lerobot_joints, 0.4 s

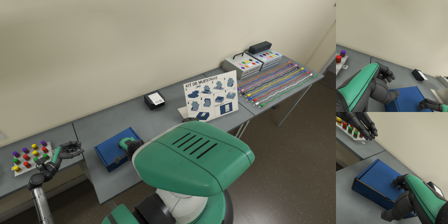R joints 60 29 -71 126 17 -101 82, 441 -9 888, 13 5 -99, 99 -9 12, 78, tips 15 1 125, 21 92 125, 4 95 125, -12 93 122, -28 94 107. L joints 35 40 -16 88 104 -57 17, 576 159 965, -14 -93 -34, -99 16 -1, 30, tips 16 -24 124, 21 -70 125, 4 -69 125, -13 -70 121, -28 -72 109. Torso joints 228. Base. Camera -56 194 1752, 47 -50 -73, -70 -71 3
{"right_j1.pos": 60.0, "right_j2.pos": 29.3, "right_j3.pos": -71.1, "right_j4.pos": 126.1, "right_j5.pos": 16.5, "right_j6.pos": -101.0, "right_j7.pos": 81.6, "right_grip.pos": 81, "right_thumb_x.pos": 15.4, "right_thumb_y.pos": 1.0, "right_thumb_z.pos": 124.6, "right_index_x.pos": 21.1, "right_index_y.pos": 92.1, "right_index_z.pos": 125.2, "right_middle_x.pos": 4.0, "right_middle_y.pos": 95.3, "right_middle_z.pos": 125.5, "right_ring_x.pos": -12.5, "right_ring_y.pos": 92.6, "right_ring_z.pos": 122.1, "right_little_x.pos": -28.0, "right_little_y.pos": 94.3, "right_little_z.pos": 107.4, "left_j1.pos": 35.5, "left_j2.pos": 40.1, "left_j3.pos": -16.0, "left_j4.pos": 87.8, "left_j5.pos": 104.2, "left_j6.pos": -57.3, "left_j7.pos": 17.0, "left_grip.pos": 31, "left_thumb_x.pos": 15.5, "left_thumb_y.pos": -24.5, "left_thumb_z.pos": 124.4, "left_index_x.pos": 21.1, "left_index_y.pos": -69.5, "left_index_z.pos": 125.4, "left_middle_x.pos": 4.4, "left_middle_y.pos": -69.5, "left_middle_z.pos": 125.2, "left_ring_x.pos": -12.5, "left_ring_y.pos": -70.1, "left_ring_z.pos": 121.3, "left_little_x.pos": -27.9, "left_little_y.pos": -71.9, "left_little_z.pos": 109.2, "t1.pos": 227.6, "forward.pos": 0.0, "left.pos": 0.0, "turn_left.pos": 0.0}

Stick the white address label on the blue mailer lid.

{"right_j1.pos": 60.5, "right_j2.pos": 29.0, "right_j3.pos": -69.7, "right_j4.pos": 126.2, "right_j5.pos": 18.2, "right_j6.pos": -101.7, "right_j7.pos": 81.0, "right_grip.pos": 80, "right_thumb_x.pos": 15.4, "right_thumb_y.pos": 0.9, "right_thumb_z.pos": 124.6, "right_index_x.pos": 21.0, "right_index_y.pos": 91.8, "right_index_z.pos": 125.2, "right_middle_x.pos": 4.0, "right_middle_y.pos": 92.3, "right_middle_z.pos": 125.5, "right_ring_x.pos": -12.4, "right_ring_y.pos": 92.8, "right_ring_z.pos": 122.1, "right_little_x.pos": -27.9, "right_little_y.pos": 93.8, "right_little_z.pos": 108.0, "left_j1.pos": 35.6, "left_j2.pos": 40.0, "left_j3.pos": -16.0, "left_j4.pos": 87.7, "left_j5.pos": 104.2, "left_j6.pos": -57.4, "left_j7.pos": 16.9, "left_grip.pos": 31, "left_thumb_x.pos": 15.4, "left_thumb_y.pos": -24.7, "left_thumb_z.pos": 124.4, "left_index_x.pos": 21.1, "left_index_y.pos": -69.5, "left_index_z.pos": 125.4, "left_middle_x.pos": 4.4, "left_middle_y.pos": -69.6, "left_middle_z.pos": 125.2, "left_ring_x.pos": -12.5, "left_ring_y.pos": -70.2, "left_ring_z.pos": 121.3, "left_little_x.pos": -28.0, "left_little_y.pos": -71.7, "left_little_z.pos": 109.2, "t1.pos": 227.8, "forward.pos": 0.4, "left.pos": 0.0, "turn_left.pos": 0.0}
